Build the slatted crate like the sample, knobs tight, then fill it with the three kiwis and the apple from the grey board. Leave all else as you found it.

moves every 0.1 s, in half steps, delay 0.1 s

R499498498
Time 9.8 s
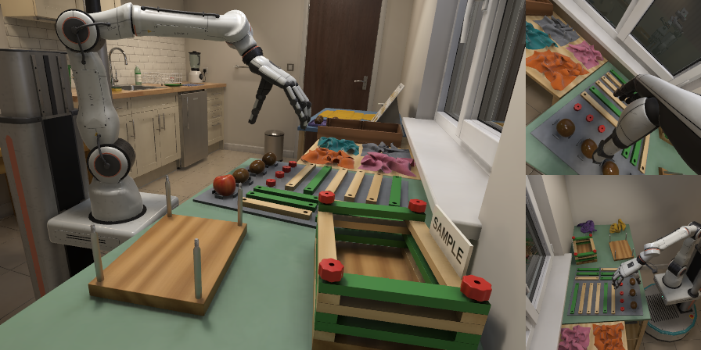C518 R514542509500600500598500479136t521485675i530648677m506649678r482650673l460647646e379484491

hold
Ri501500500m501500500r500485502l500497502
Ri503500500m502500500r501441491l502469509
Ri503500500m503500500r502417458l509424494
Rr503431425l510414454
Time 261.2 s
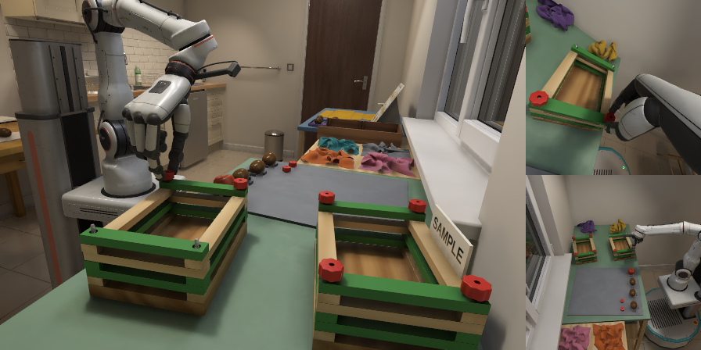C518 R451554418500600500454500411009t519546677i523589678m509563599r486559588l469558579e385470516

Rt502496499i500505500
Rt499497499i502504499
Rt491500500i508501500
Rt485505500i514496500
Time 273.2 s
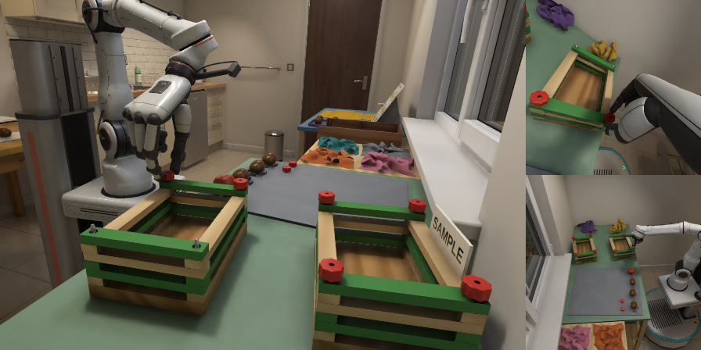C518 R451554418500600500454500411014t521543676i523593677m509563599r486559588l469558579e385470516

Rt483507500i515493500
Rt486509500i513492500
Rt495510499i505492499
Rt504511499i498491498
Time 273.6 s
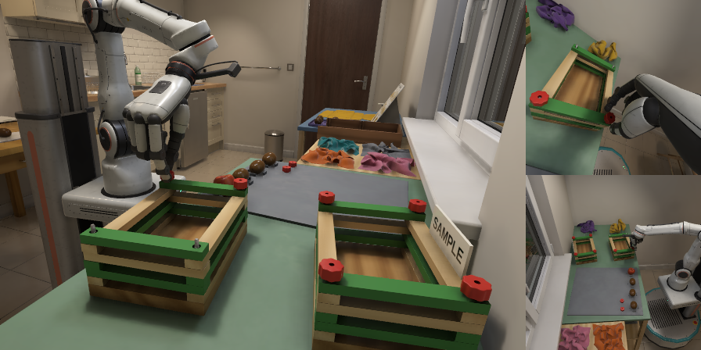C518 R451554418500600500454500411004t502549677i540586678m509563599r486559588l469558579e385470516

Rt509511499i494489498
Rt510507500
Ri496493498
Rt510506499i495494497
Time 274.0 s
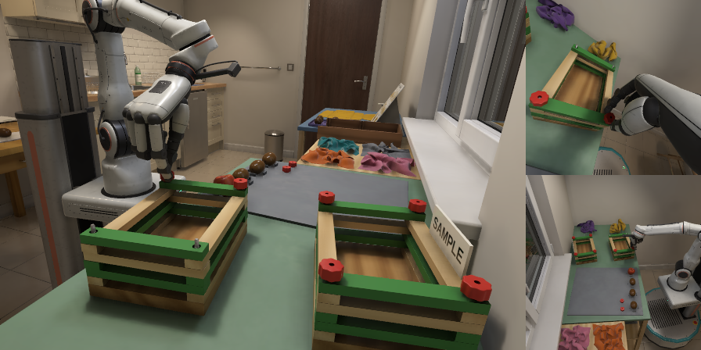C518 R451554418500600500454500411000t505553677i537582678m509563599r486559588l469558579e385470516

Rt511506498i494494497
Rt512506498i493494497
Rt513507497i493493497
Rt513509497i493492497
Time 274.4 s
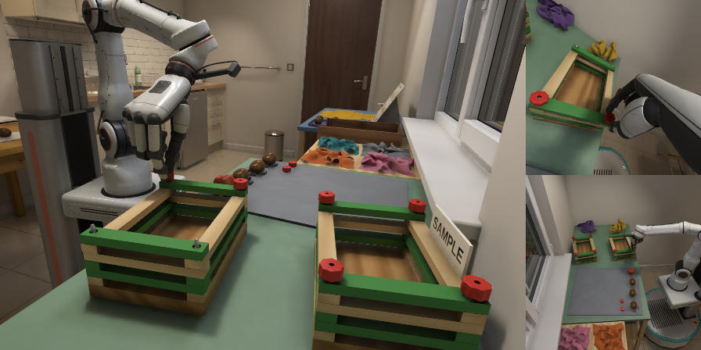C518 R451554418500600500454500411004t510549677i531586678m509563599r486559588l469558579e385470516

Rt512510497i494491497
Rt511511497i496490497
Rt505500500i496501500
Rt503498499i498504500
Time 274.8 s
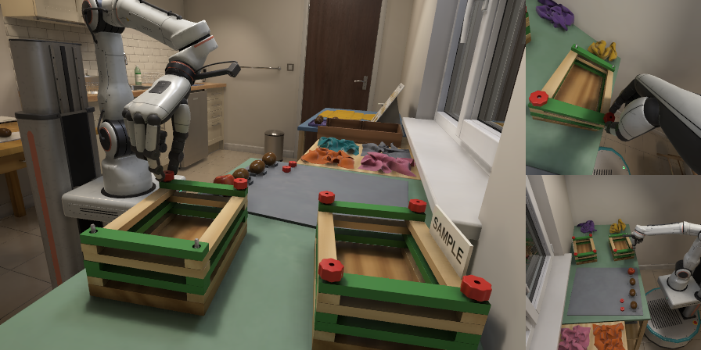C518 R451554418500600500454500411009t519546677i523589678m509563599r486559588l469558579e385470516

Rt502496499i500505500
Rt498498499i504503499
R500500500t490500500i510500500
Rt484505500i515495500
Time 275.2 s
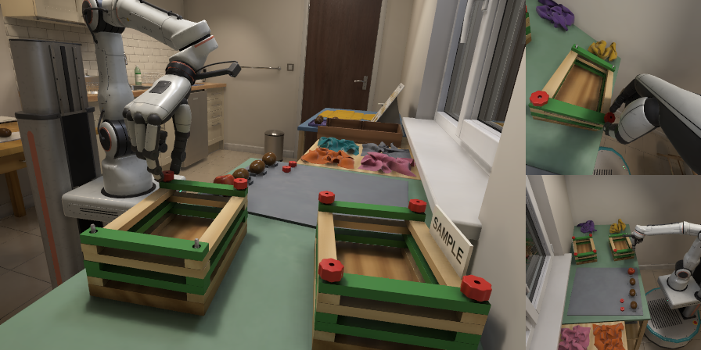C518 R451554418500600500454500411014t519542676i524593678m509563599r486559588l469558579e385470516

Rt484509500i515492500
Rt491509500i508492500
Rt501510500i500491499
Rt507511499i494489498
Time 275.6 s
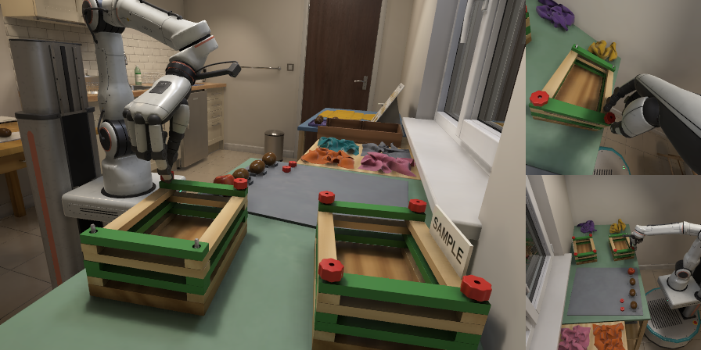C518 R451554418500600500454500411001t502551676i541585678m509563599r486559588l469558579e386470516

Rt509511499i494489497
Rt510507500i496493498
Rt510506499i495494497
Rt511506498i494494497
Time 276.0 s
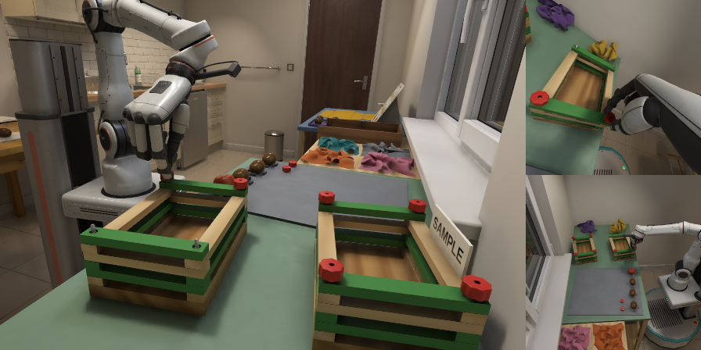C518 R451554418500600500454500411000t505553677i537582678m509563599r486559588l469558579e386470516

Rt512506498i493494497
Rt513507498i493493497
Rt514508497i493493497
Rt514510497i494491497
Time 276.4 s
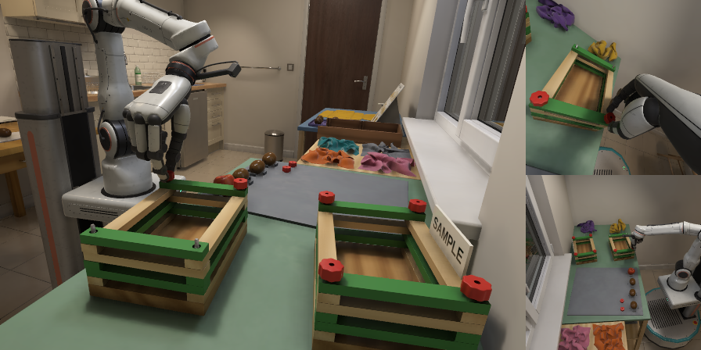C518 R451554418500600500454500411006t511548677i530587678m509563599r486559588l469558579e386470516

Rt512512496i495490496
Rt510513496
Rt504500499i498502499
Rt501497499i499504500
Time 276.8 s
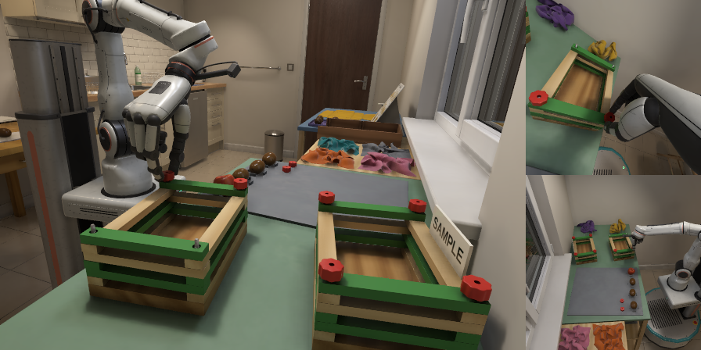C518 R451555418500600500454500411010t521545677i522590678m509563599r486559588l469558579e385470516

Rt499497499i501504500
Rt493499500i507501500
Rt486503500i513497500
Rt483508500i516493500
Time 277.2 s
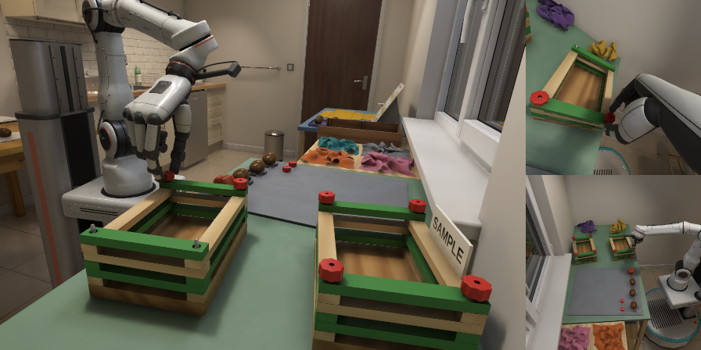C518 R451554418500600500454500411014t516542676i527593678m509563599r486559588l469558579e385470516

Rt488510500i511491500
Rt497510500i504491499
Rt506511499i497490498
Rt509511499i494489498
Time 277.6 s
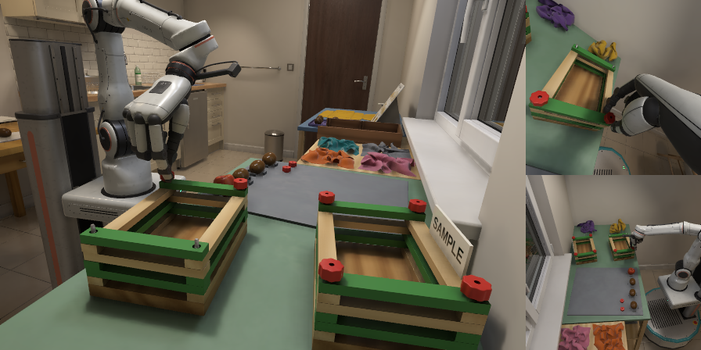C518 R451554418500600500454500411000t502553676i540583677m509563599r486559588l469558579e386470516

Rt510507499i495493498
Rt510506500i495494498
Rt511506499i495494497
Rt511507498i494494497
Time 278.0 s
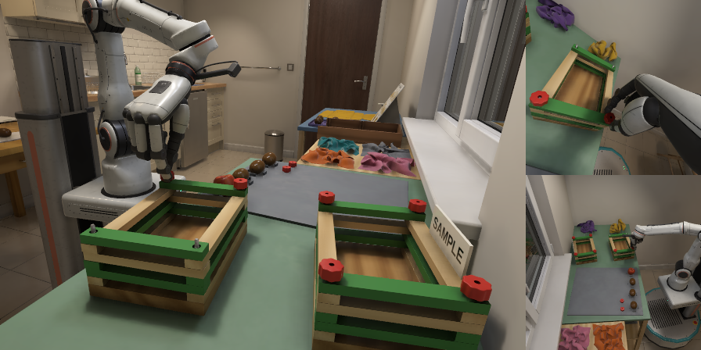C518 R451554418500600500454500411000t506552677i536583678m509563599r486559588l469558579e385470516

Rt512507497i493493496
Rt513508497i493493497
Rt513509497i494492497
Rt512510497i495491497
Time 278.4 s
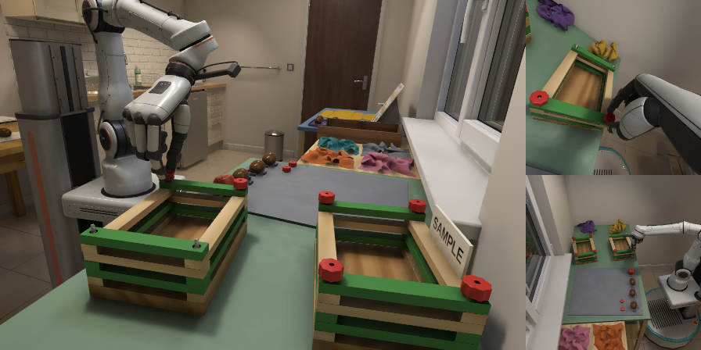C518 R451555418500600500454500411006t513548677i528588678m509563599r486559588l469558579e385470516

Ri496490497
Rt504500500i496501500
Rt503497499i499504500
Rt502496499i500505500
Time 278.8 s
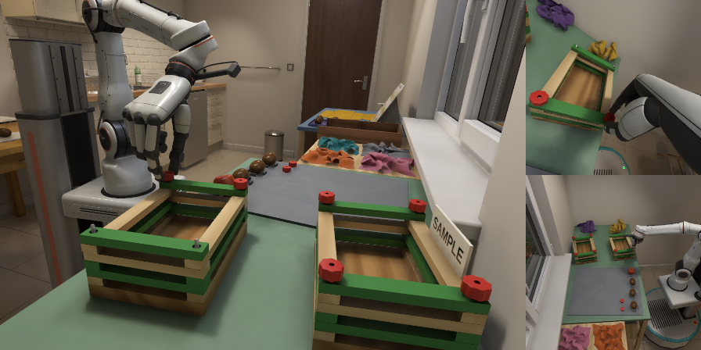C518 R451554418500600500454500411010t520545677i522590678m509563599r486559588l469558579e385470516

Rt496498500i504503500
Rt488501500i510499500
Rt483506500i515494500
Rt485509500i514492500
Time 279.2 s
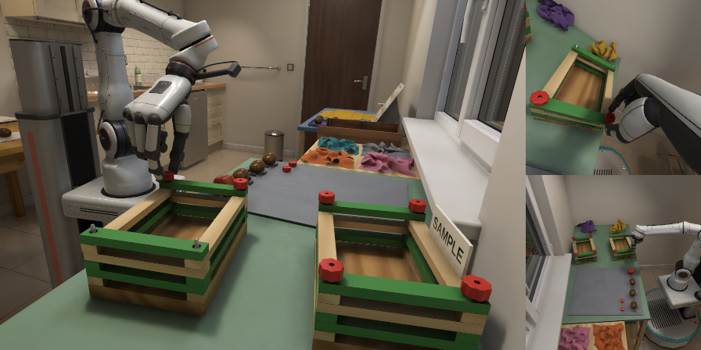C518 R451554418500600500454500411013t513543677i530592678m509563599r486559588l469558579e385470516

Rt493509500i507492500
Rt502511499i499491498
Rt509512498i495489497
Rt511507500i495492498
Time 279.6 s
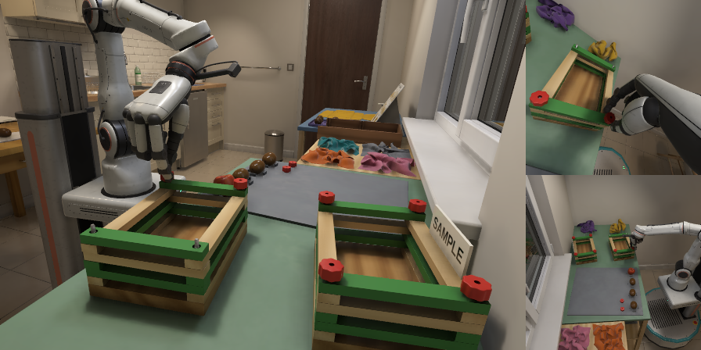C518 R451554418500600500454500411000t503554676i538582677m509563599r486559588l469558579e386470516

hold
Rt510506499i495494498
Rt511506498i494494497
Rt512506498i493494497
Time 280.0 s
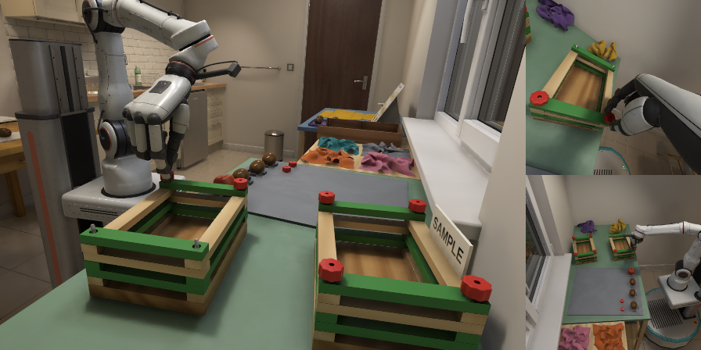C518 R451554418500600500454500411000t506552677i535584678m509563599r486559588l469558579e385470516

Rt513507497i493493496
Rt514509497i494492497
Rt514510497i494491497
Rt512512497i495490497
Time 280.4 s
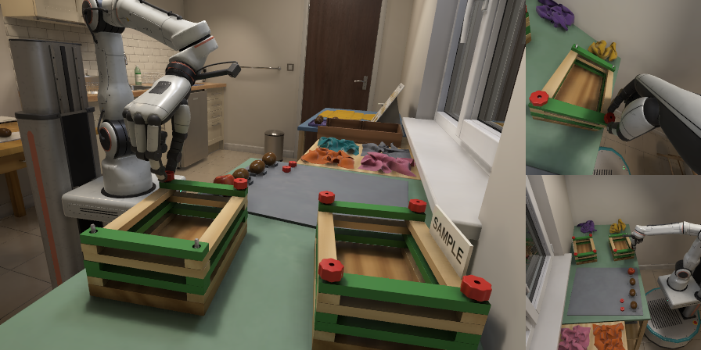C518 R451555418500600500454500411008t513546677i527588678m509563599r486559588l469558579e385470516

Rt507501500i496500500
Rt504499499i498502499
Rt502497499i500504499
Rt499498499i502503499
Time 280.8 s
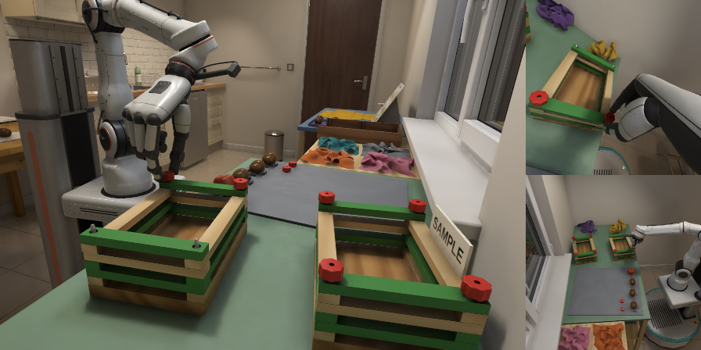C518 R451554418500600500454500411012t520544677i522592678m509563599r486559588l469558579e385470516

R500500500t492500500i508501500
Rt485504500i514496500
Rt484508500i516492500
Rt490509500i510491500
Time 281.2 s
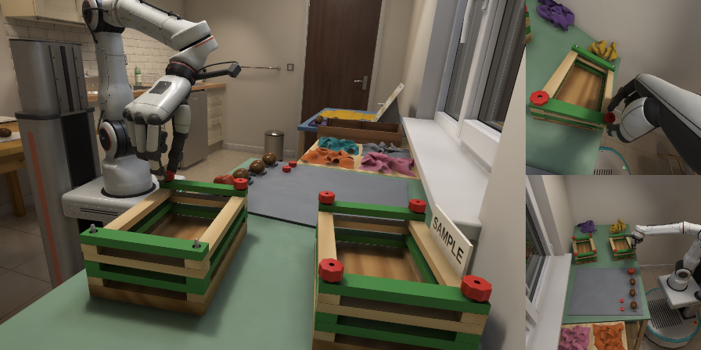C518 R451555418500600500454500411011t509544676i534591677m509563599r486559588l469558579e385470516

Rt499510499i502491499
Rt506511499i495490498
Rt509511499i494489498
Rt510508500i495492498
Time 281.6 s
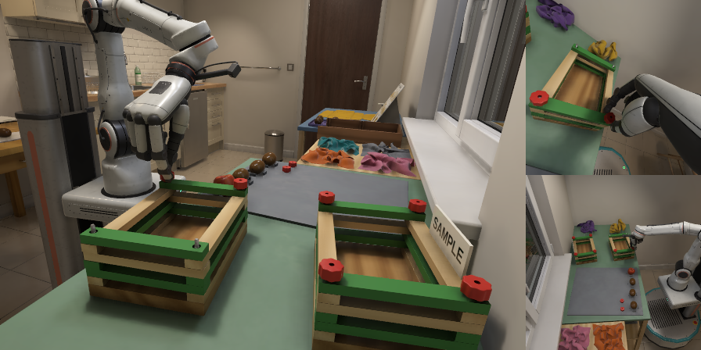C518 R451555418500600500454500411000t504553676i538583677m509563599r486559588l469558579e385470516

Rt510507499i495493497
Rt511507499
Rt512507498i494493497
Rt512508497i493493497
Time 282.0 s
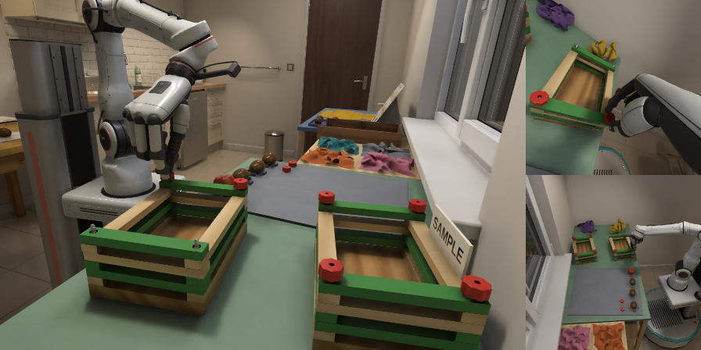C518 R451554418500600500454500411002t507551677i535585678m509563599r486559588l469558579e385470516

Rt513508497i492493497
Rt512510497i493491497
Rt511511497i494490497
Rt510512496i497490497
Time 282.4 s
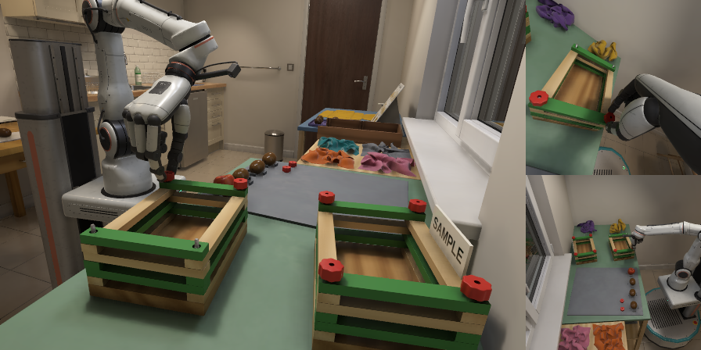C518 R451555418500600500454500411008t516547677i525589678m509563599r486559588l469558579e385470516

Rt504499499i498502499
Rt502496499i499505499
Rt500496500i500505500
Rt494498500i505502500
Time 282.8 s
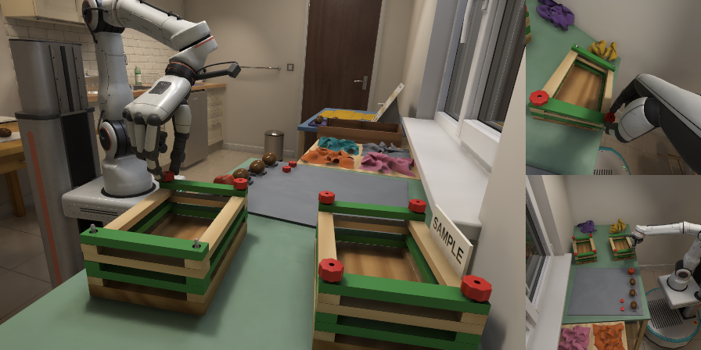C518 R451555418500600500454500411012t521544676i522592677m509563599r486559588l469558579e385470516

Rt487502500i512498500
Rt484507500i516493500
Rt486509500i513492500
Rt495510500i505492500
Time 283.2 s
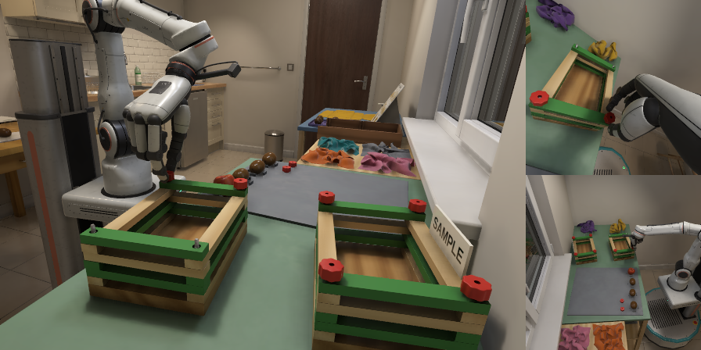C518 R451555418500600500454500411008t506546677i537589678m509563599r486559588l469558579e385470516

Rt504511499i498490498
Rt509512499i494489498
Rt510507499i495492498
Rt510506499i496494498
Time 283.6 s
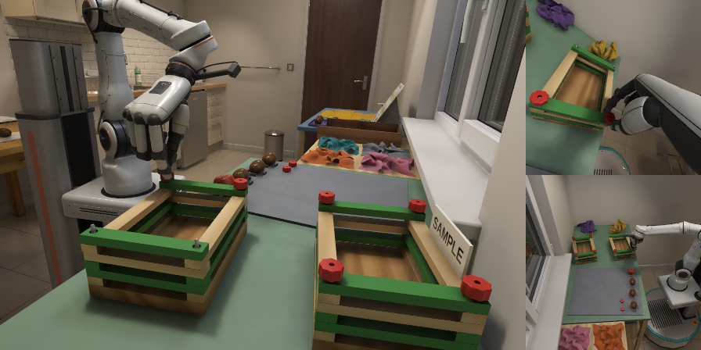C518 R451555418500600500454500411000t504554677i538582678m509563599r486559588l469558579e385470516

Ri495494498
Rt511505498i494495497
Rt513506498i493495497
Rt514507498i493494497
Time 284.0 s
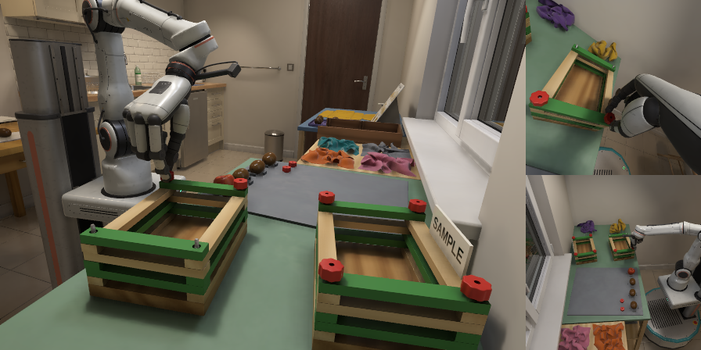C518 R451555418500600500454500411001t507551676i533585678m509563599r486559588l469558579e385470516

Rt514508497i493493497
Rt514509497i494492497
Rt513511497i495491497
Rt508511497
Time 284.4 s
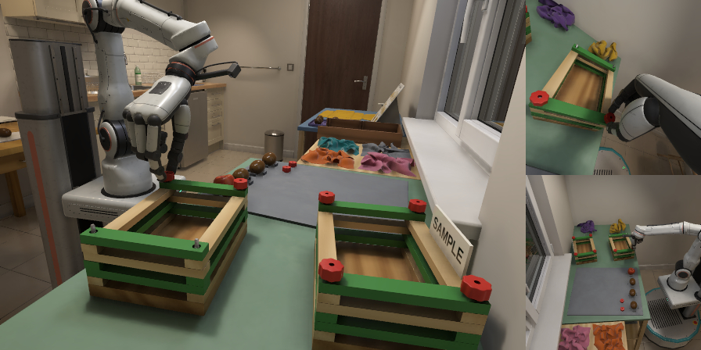C518 R451555418500600500454500411008t515547676i525588678m509563599r486559588l469558579e385470516

Rt506505498i499496498
Rt505498500i500503500
Rt504496500i499505500
hold
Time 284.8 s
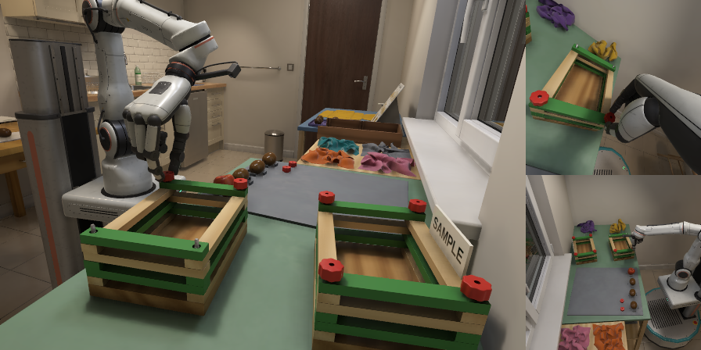C518 R451555418500600500454500411011t520545676i522591677m509563599r486559588l469558579e385470516

hold
Ri500501500
hold
Rm500500501
Rt500498500i499499500m500500503r500500503l500499502
Rl501498504
R500498500t501495500i500502500m500500503l501498504
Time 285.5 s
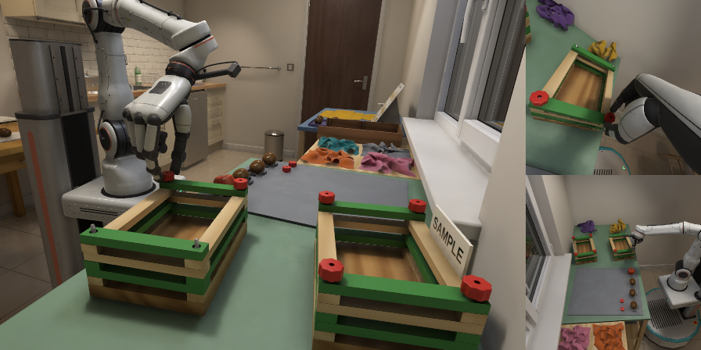C518 R451555418500600500454500411015t521542676i522594678m509563600r486559589l469557580e385470516

R500482500t501495500i500503500m500500503r500499502l501499503
R501462502
R516452521500498500500m499499502
R532456546500494500500r500499501
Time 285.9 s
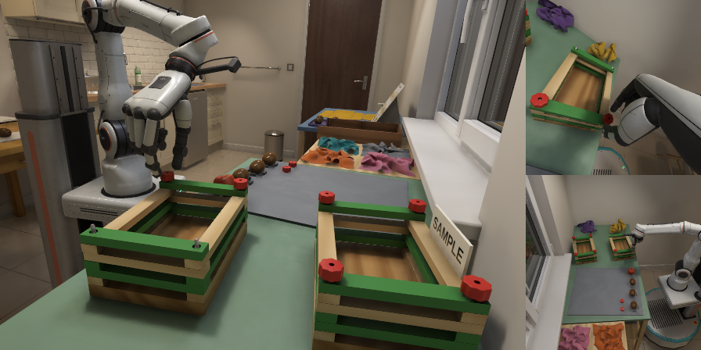C518 R451551418500600500454500411022t521536676i522596678m509563604r486558592l470555584e385470516

R551472567500490500500
R560488581501488502500m500500501
R566498588503488500500
R565502587503488497500
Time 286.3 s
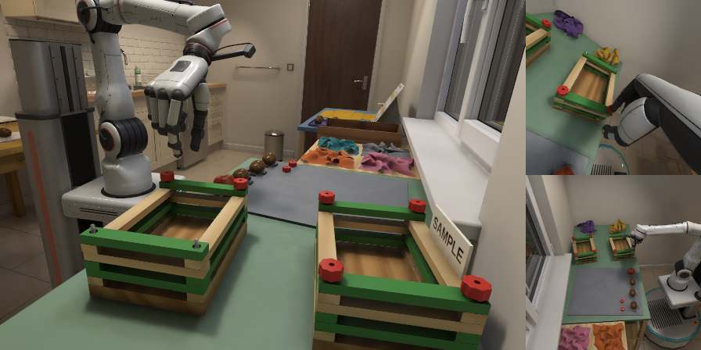C518 R461544431499600499460498409022t521536676i522597678m509562605r486557593l470555585e382470516

R566502588504486499500
R566502588503486500500
R566502588504488499500
R565504590504488499500
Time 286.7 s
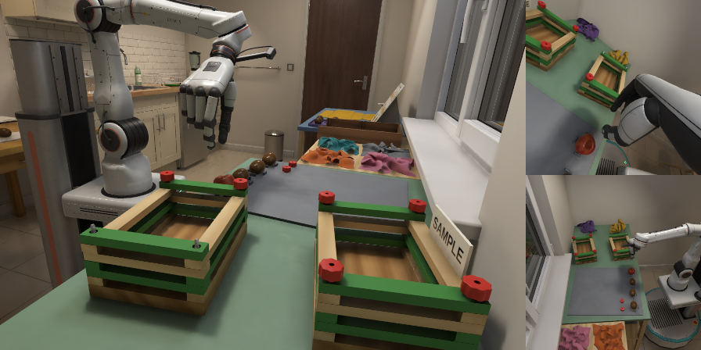C518 R476544450499600498468498405022t521536676i522597678m509562606r486557593l470555585e383470513

R566508588504488499500
R565514587504488499500
R563524585504488499500
R561532582504488499500
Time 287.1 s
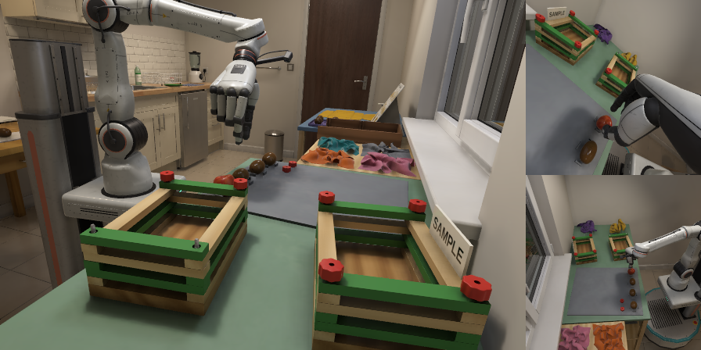C518 R490545469499600498476498403022t521536676i522597678m509562606r486557593l470555585e391469510

R561540582503488497500
R560544581503488497500
R558546579503486497500
R558544579503486497500
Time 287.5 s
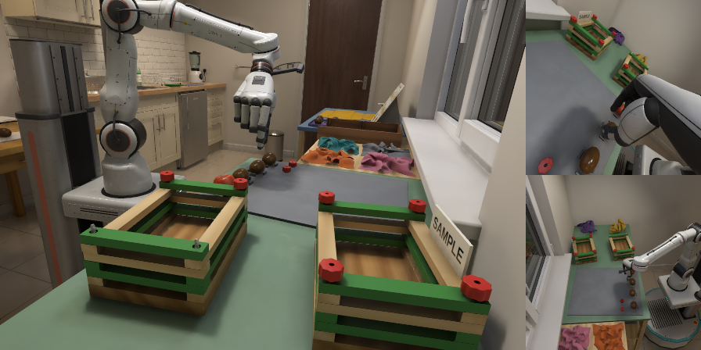C518 R503554487499600498485498401022t521536676i522597678m509562606r486557593l470555585e403470511

R558544579503488497500
R557546578504488499500
R549546569504488499500
R540542555502490499500
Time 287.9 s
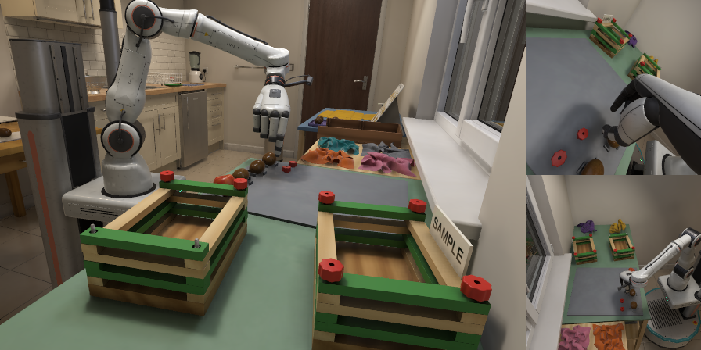C518 R516563504499600499494499400022t521536676i522597678m509562606r486557593l470555585e416473515

R527536537
R516530521503498497500
R505518509
hold
